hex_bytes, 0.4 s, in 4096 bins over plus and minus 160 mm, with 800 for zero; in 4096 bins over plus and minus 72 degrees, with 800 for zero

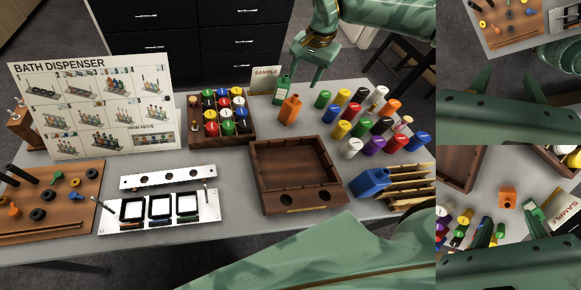R 257 393 517, 5 100 6, -78 0 63, 59. L -513 274 92, -1 100 0, 92 1 -39, 60. Base. Head -22 55. Camera 585, 0 82 57, 100 0 0

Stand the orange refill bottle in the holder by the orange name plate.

7FA80084D87A7B8C7B75C80080080080080080074A800800800800800
